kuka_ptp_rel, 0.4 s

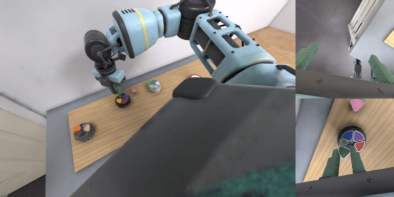R joints 133 37 -105 106 -82 81 -48, 495 -163 895, 0 -1 -100, -91 -42 1, 23. L joints 6 114 39 132 115 -85 53, 360 318 999, -1 0 -100, 0 -100 0, 110. Torso joints 362. Base. Head -46 54. Camera 181 -52 1252, 41 -42 -81, -72 -70 0

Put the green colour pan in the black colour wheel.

R: PTP_REL {A1 -0.20, A2 -0.08, A3 -0.06, A4 -0.10, A5 -0.22, A6 -0.15, A7 0.01}
R: GRIP(20.0)
L: PTP_REL {A1 0.11, A2 0.00, A3 0.07, A4 -0.07, A5 0.10, A6 -0.11, A7 -0.04}
SET_torso({t1 -0.8})
